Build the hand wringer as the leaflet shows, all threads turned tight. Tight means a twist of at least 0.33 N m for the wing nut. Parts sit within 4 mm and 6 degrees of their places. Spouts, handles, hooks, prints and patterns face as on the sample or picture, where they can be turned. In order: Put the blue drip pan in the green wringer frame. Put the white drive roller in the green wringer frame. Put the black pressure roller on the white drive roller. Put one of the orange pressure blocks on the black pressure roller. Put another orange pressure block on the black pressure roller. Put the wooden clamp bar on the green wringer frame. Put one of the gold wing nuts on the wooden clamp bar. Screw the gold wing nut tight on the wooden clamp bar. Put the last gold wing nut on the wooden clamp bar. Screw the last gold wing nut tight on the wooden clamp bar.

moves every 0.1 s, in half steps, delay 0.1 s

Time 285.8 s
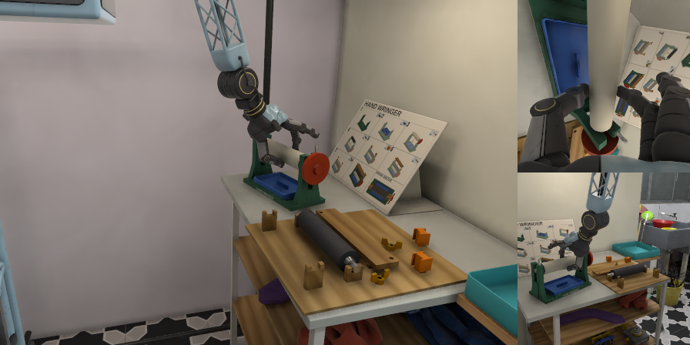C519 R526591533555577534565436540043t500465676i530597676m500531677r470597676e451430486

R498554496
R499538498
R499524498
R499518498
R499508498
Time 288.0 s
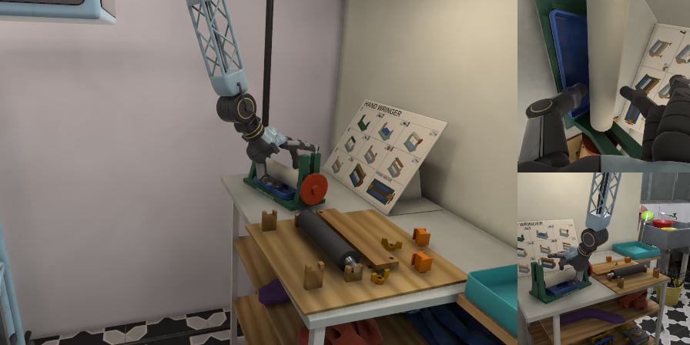C519 R526603533555576534565435539058t500458676i530617663m500540678r470617663e452441488

R473462478i500505496r500505496
R468452462502500499500i500502498r500502498
R470452435511498499500e525440483
R476460411520498499500i500501499r500501499
R483466394528498502500
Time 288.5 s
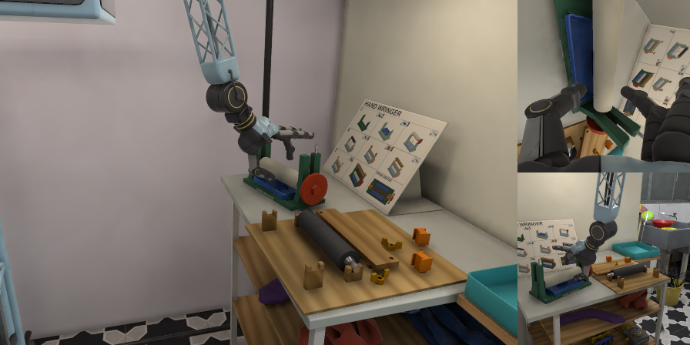C519 R518592522555574538565433537062t500456676i530624657m500541678r470624657e456428485

R488468390532498506500
R494470389528500515500
R505474388518504522500e610470443
R522482395502506526500e597458439
R537492404489506528500e588450434
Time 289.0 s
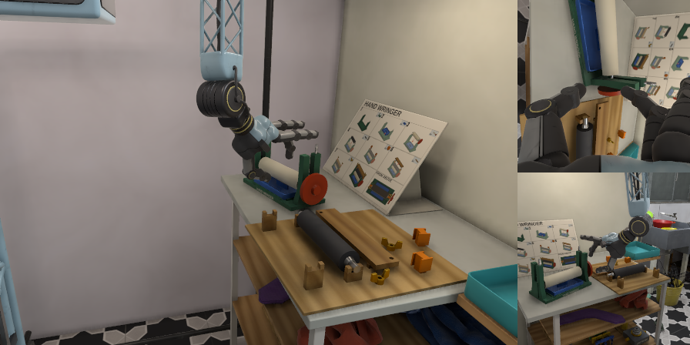C519 R517585495548571552572434522062t500456676i530625657m500541678r470625657e482420473

R554504411478508529500e583450432
R566514412471508528500
R567520409468508525500
R559522406467508523500
R548524407467508523500
